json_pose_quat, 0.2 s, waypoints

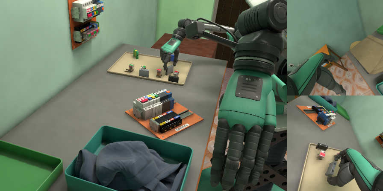R 373 -383 50, 0 -1 -100, 76 65 -1, 38, tips 15 10 124, 15 83 126, 7 43 74, -10 40 66, -21 39 59. L 471 577 326, -1 1 -100, -42 -91 -1, 96, tips 15 12 123, 21 -106 124, 4 -106 125, -13 -107 122, -28 -104 102. Base. Camera 641 903 628, -9 -86 -50, -100 8 4
{"right": {"position": [0.373, -0.383, 0.050], "rotation": [0.000, 0.420, 0.907, -0.003], "gripper": 0.038, "thumb": [0.015, 0.010, 0.124], "index": [0.015, 0.083, 0.126], "middle": [0.007, 0.043, 0.074], "ring": [-0.010, 0.040, 0.066], "little": [-0.021, 0.039, 0.059]}, "left": {"position": [0.471, 0.577, 0.326], "rotation": [0.004, -0.977, 0.215, 0.004], "gripper": 0.096, "thumb": [0.015, 0.012, 0.123], "index": [0.021, -0.106, 0.124], "middle": [0.004, -0.106, 0.125], "ring": [-0.013, -0.107, 0.122], "little": [-0.028, -0.104, 0.102]}, "base": [0.000, 0.000, 0.000]}

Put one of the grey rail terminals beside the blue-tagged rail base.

{"right": {"position": [0.373, -0.383, 0.040], "rotation": [0.001, 0.421, 0.907, -0.003], "gripper": 0.033, "thumb": [0.015, 0.014, 0.124], "index": [0.015, 0.079, 0.126], "middle": [0.007, 0.043, 0.073], "ring": [-0.010, 0.040, 0.065], "little": [-0.021, 0.039, 0.060]}}
